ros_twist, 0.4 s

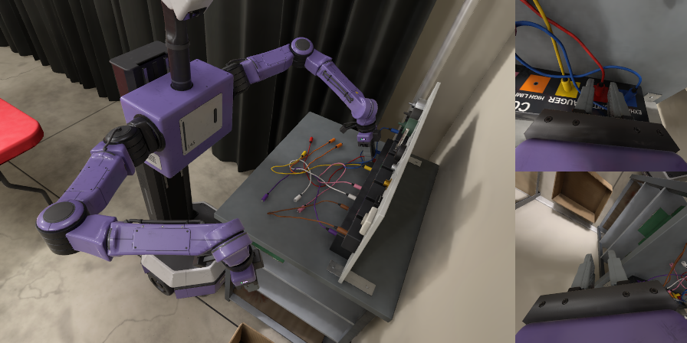R 544 -296 931, 20 21 -96, -72 70 0, 27. L 612 447 851, 43 2 -90, -4 100 0, 27. Base. Camera 700 -607 1674, -34 61 -72, 82 56 8

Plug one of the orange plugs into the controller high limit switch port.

right_twist: {linear: {x: 0.000, y: 0.000, z: 0.000}, angular: {x: 0.00, y: 0.00, z: 0.00}}
right_gripper: {position: 0.027}
left_twist: {linear: {x: -0.181, y: -0.069, z: 0.107}, angular: {x: 0.00, y: 0.06, z: -0.32}}
left_gripper: {position: 0.028}
cmd_vel: {linear: {x: 0.000, y: 0.000}, angular: {z: 0.000}}
